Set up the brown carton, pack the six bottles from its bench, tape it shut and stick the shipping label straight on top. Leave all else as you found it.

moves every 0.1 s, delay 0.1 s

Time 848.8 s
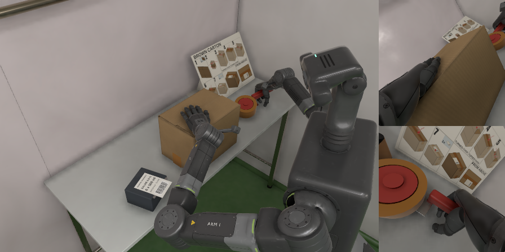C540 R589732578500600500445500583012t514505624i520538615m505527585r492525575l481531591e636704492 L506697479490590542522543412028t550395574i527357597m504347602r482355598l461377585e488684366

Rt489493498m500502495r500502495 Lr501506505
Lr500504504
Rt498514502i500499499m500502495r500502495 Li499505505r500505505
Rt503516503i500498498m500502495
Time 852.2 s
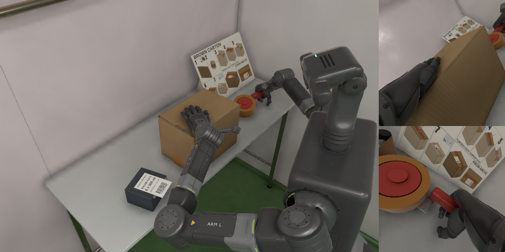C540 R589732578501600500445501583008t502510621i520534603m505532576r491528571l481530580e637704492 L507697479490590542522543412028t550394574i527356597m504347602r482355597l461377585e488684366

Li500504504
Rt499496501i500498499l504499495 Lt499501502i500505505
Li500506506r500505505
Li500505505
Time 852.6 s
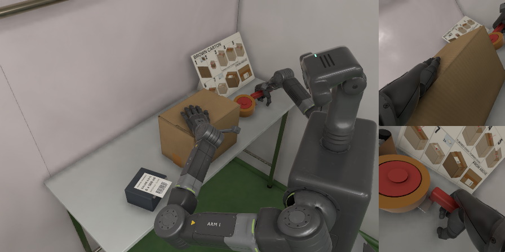C540 R589732578502600500445501583009t502508622i520534601m505532575r492529570l481529578e636704492 L506697479490590542522543412028t550395574i527357597m504347602r482355597l461377585e488684366

Rt500497500l503499496
Li500504505
hold
hold
Rt494499500i500497493m500503495r499503495l502501495 Lt499500501
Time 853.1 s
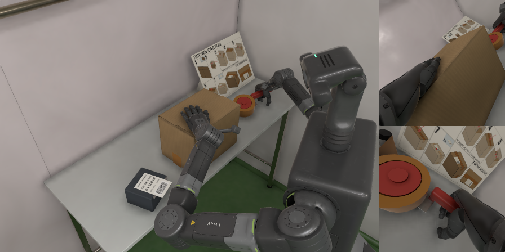C540 R589732578502600500445501583009t502508621i520534601m505532575r492529570l481529579e636704492 L506697479490590542522543412028t550395574i527356597m504347602r482355597l461377585e488684366

Rt488501498i499496492m500502494r499502495l503498492 Li500505505
Rt487503497i499497494
Rt491505498i499498499 Lt500501501i500505504r501504505
Rt496507498
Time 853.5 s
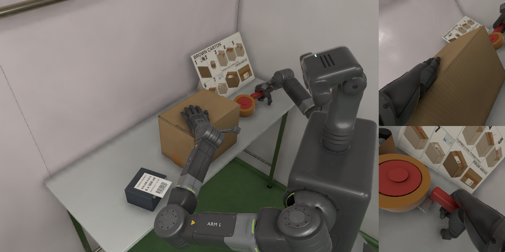C540 R589733578501600500445501584007t489510619i519533596m505532575r491529570l481529577e637704491 L507697479490590542522543412028t550394574i527357597m504347602r482355597l461377585e488684365

Rt498508498r499502495
Lt499501502i500504505
R499498500 Lt499500502i500503504
Li500504505
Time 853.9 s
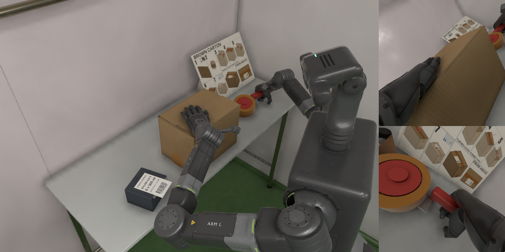C540 R589733578501600500445500584000t487518617i519533598m505532574r491529570l480529577e637704491 L507697479490590542522543412028t550394575i527356596m504347602r482355597l461377585e488684365

Lt499501501
Lt498501501r500504504
Lt500501501
Rt500491502i500497493m500502495l503501495
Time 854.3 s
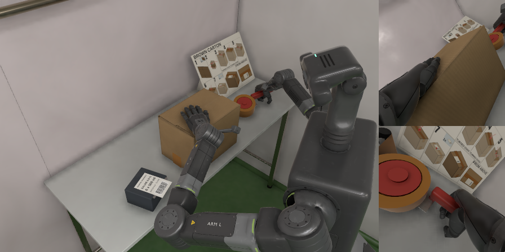C540 R589733578501600500445500583000t487518617i519533598m505532575r491529570l480529577e637704491 L506697479490590542522543412028t549394574i527356597m504347602r482355597l461377585e488684365

Ri500497492l504499492 Li500505505r500504505
hold
Ri500498498r500502494l503498491
Rt501498501i500498500 Lr500505505
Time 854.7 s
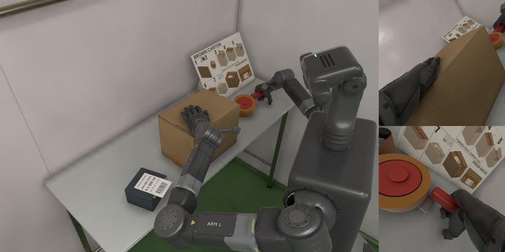C540 R589733578501600500445500583008t486509619i520533593m506532574r492529569l480530577e637704491 L506697479489590542522543412028t549394574i527357597m504347602r482355597l461377585e488684365

Rt502502500m500502494
Rt501504500
Li500505506r500504504
Lt501501501
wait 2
Rt498495500i499497492r499502495 Li500505505
Rt498496500
